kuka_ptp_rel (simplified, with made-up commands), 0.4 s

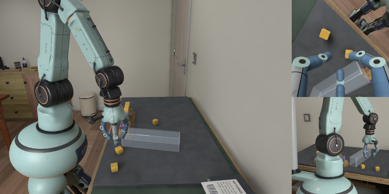R joints 29 2 137 10 35 -138, 257 -142 117, 1 3 -100, -18 98 3, 40, tips 0 -28 146, 24 14 147, -25 14 147. Torso joints 274. Base. Camera 383 -762 529, -1 93 -36, 100 0 -2

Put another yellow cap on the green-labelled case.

PTP_REL {A1 6.47, A2 9.38, A3 -2.13, A4 1.61, A5 -7.32, A6 -10.89}
GRIP(40.6)
